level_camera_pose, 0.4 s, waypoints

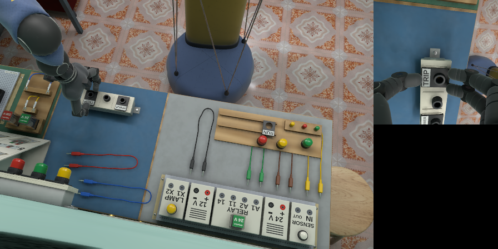R -343 898 430, 2 100 9, 18 -9 98, 43, tips 0 -36 159, 15 30 159, -15 30 159. Base. Camera 949, -2 94 34, 100 2 0
R414725358502600509518491598043t500500500i500500500m500500500 B500500500

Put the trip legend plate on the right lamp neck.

R414724358502600509518490598043t500502499i500501501m500501501
